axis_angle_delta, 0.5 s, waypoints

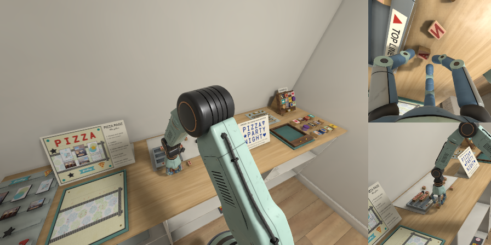R 448 84 45, 0 0 -100, -100 3 0, 31, tips 0 -43 147, 12 7 147, -12 7 147. Base. Camera 49 177 736, 73 -30 -62, -38 -93 0

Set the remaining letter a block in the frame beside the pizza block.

position: 0.0 -0.1 -1.9; rotation: -0.26 -0.89 -0.38 0.1; gripper: 3.1; index: 0.0 0.0 0.0; middle: 0.0 0.0 0.0
base: 0.0 0.0 0.0
